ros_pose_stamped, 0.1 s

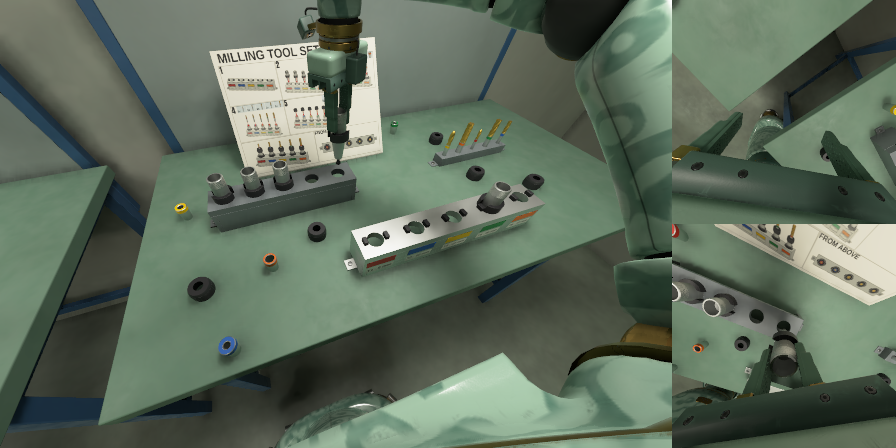R 611 -171 200, 0 0 -100, 59 -81 0, 31. L 431 392 180, 0 0 -100, 66 -75 0, 110. Base. Camera 195 -24 421, 59 -20 -78, -32 -95 0
right_pose: {position: {x: 0.6113, y: -0.1708, z: 0.2002}, orientation: {x: -0.950, y: -0.311, z: 0.002, w: 0.001}}
right_gripper: {position: 0.0312}
left_pose: {position: {x: 0.4307, y: 0.3919, z: 0.1796}, orientation: {x: 0.936, y: 0.351, z: -0.001, w: 0.001}}
left_gripper: {position: 0.1100}
base: {forward: 0.0000, left: 0.0000, turn_left: 0.000}

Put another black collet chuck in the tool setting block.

right_pose: {position: {x: 0.6110, y: -0.1707, z: 0.2016}, orientation: {x: -0.950, y: -0.311, z: 0.002, w: 0.001}}
right_gripper: {position: 0.0209}
left_pose: {position: {x: 0.4304, y: 0.3917, z: 0.1798}, orientation: {x: 0.936, y: 0.351, z: -0.001, w: 0.001}}
base: {forward: -0.0012, left: -0.0066, turn_left: -0.029}
